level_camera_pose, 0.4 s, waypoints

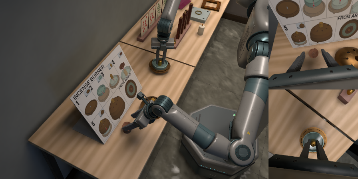R 186 1013 1153, 0 100 0, 100 0 0, 25. L 3 991 684, -50 83 26, 47 0 88, 75. Camera 1867, 2 74 67, 100 -3 0
R546753538500600500600500500025 L501748421450583526547500588075

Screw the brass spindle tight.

R546754538500600501582499557040 L501748421450582527547500589075
